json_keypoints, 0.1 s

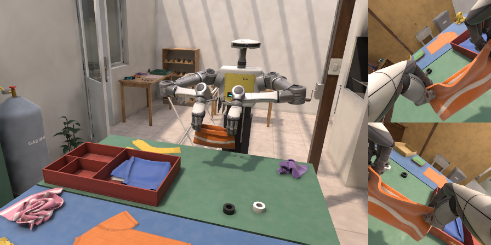R 693 -160 1053, 6 0 -100, 100 -1 6, 5, tips 17 39 134, 20 60 135, 6 60 136, -12 54 132. L 694 18 1054, 5 0 -100, -100 1 -5, 3, tips 17 -39 134, 23 -58 136, 5 -60 137, -12 -52 132. Base. Camera 2061 149 1595, -90 -26 -34, -29 96 2
{"right": {"points": [686.6, -160.5, 1172.7, 680.9, -160.3, 1052.2, 705.6, -160.4, 1053.5], "thumb": [16.7, 39.2, 133.6], "index": [19.6, 60.3, 135.5], "middle": [6.3, 59.8, 135.8], "ring": [-11.7, 54.1, 131.8]}, "left": {"points": [687.5, 17.7, 1173.3, 682.4, 17.6, 1052.9, 705.6, 17.4, 1054.1], "thumb": [16.7, -39.3, 134.1], "index": [22.9, -57.9, 135.9], "middle": [5.4, -59.5, 137.0], "ring": [-11.5, -51.7, 131.9]}, "base": [0.0, 0.0, 0.000]}

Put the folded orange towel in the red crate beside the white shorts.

{"right": {"points": [686.6, -159.7, 1172.9, 683.2, -159.6, 1052.5, 703.2, -159.6, 1053.6], "thumb": [20.8, 70.6, 119.3], "index": [21.2, 39.2, 126.2], "middle": [5.8, 48.5, 130.7], "ring": [-11.6, 52.4, 131.0]}, "left": {"points": [687.7, 19.5, 1173.2, 684.1, 19.6, 1052.8, 704.1, 19.5, 1053.9], "thumb": [20.7, -73.4, 118.0], "index": [21.0, -37.6, 126.8], "middle": [5.4, -45.2, 129.9], "ring": [-11.5, -51.4, 131.7]}, "base": [0.1, -3.5, 0.000]}
